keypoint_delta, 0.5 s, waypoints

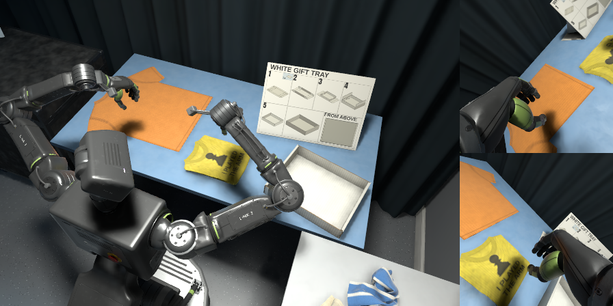R -1 871 821, 2 100 8, 15 -8 98, 26, tips 15 27 124, 21 67 126, 4 67 126, -12 68 121, -27 69 109. L -362 872 946, 5 100 6, -63 8 -78, 38, tips 15 -21 124, 21 -73 126, 4 -74 125, -12 -74 121, -28 -75 110. Base. Camera 1892, 1 78 63, 100 -1 0

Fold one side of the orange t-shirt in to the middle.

R501500500498501495500500504t500500500i500500499m500501501r500500500l500500500 L500500500498500497504499503t500500500i500500500l500500500 B462630523
